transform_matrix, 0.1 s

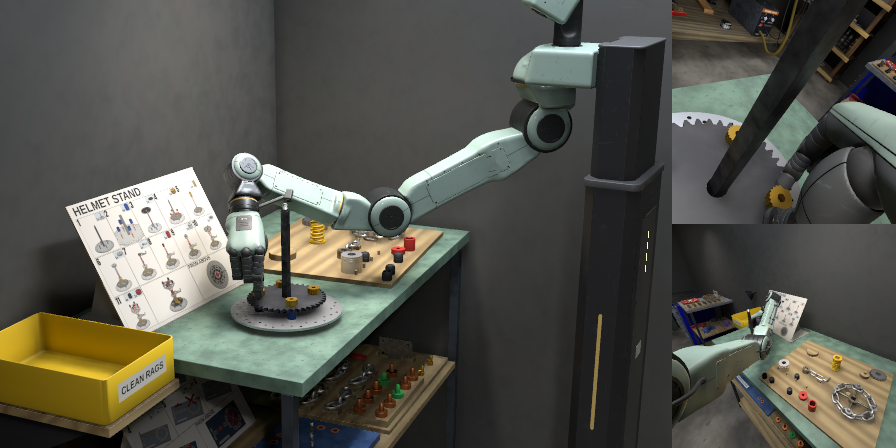R 503 542 67, -9 -1 -100, -49 87 4, 7, tips 19 38 148, 21 76 149, 8 52 78, -13 49 70. Camera -607 2163 763, 48 -84 -27, -87 -49 0
matrix: -0.865 -0.493 -0.093 0.503 -0.494 0.869 -0.011 0.542 0.086 0.037 -0.996 0.067; gripper: 0.007; thumb: 0.019 0.038 0.148; index: 0.021 0.076 0.149; middle: 0.008 0.052 0.078; ring: -0.013 0.049 0.070

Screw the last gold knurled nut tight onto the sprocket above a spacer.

matrix: -0.958 -0.271 -0.094 0.503 -0.274 0.962 0.017 0.542 0.086 0.042 -0.995 0.067; gripper: 0.000; thumb: 0.022 0.060 0.140; index: 0.024 0.058 0.143; middle: 0.008 0.053 0.076; ring: -0.013 0.050 0.069
